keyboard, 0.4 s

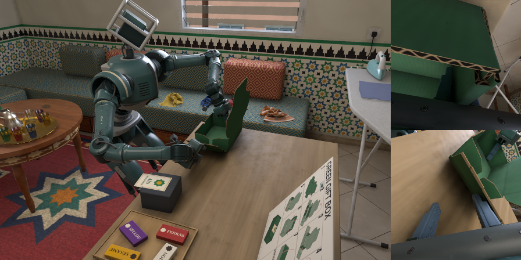R 2 677 1055, 34 53 78, 52 -79 32, 57. L 167 701 1374, 45 87 -19, 39 0 92, 13. Base. Camera 725, -1 47 88, 100 2 0

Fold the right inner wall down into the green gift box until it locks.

R> d15 r21 w38 i2 e1
